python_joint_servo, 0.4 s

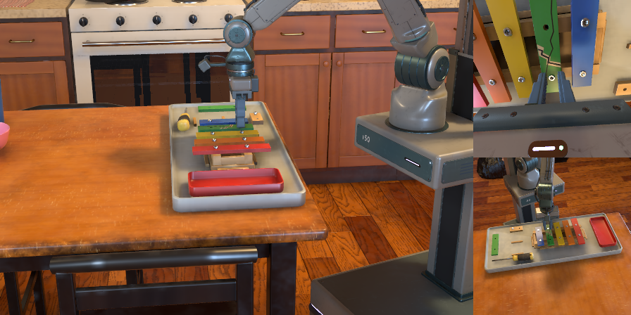R joints -19 32 -41 107 27 50 165, 532 -101 81, 0 0 -100, -34 -94 0, 18. Torso joints 405. Camera 1243 1421 630, -39 -85 -36, -91 42 -1
arm.servo_j([-0.334, 0.564, -0.712, 1.871, 0.474, 0.881, 2.877])
arm.gripper.move(0.018)
torso.move(0.405)

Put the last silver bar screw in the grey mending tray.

arm.servo_j([-0.260, 0.534, -0.608, 1.869, 0.394, 0.862, 2.509])
arm.gripper.move(0.000)
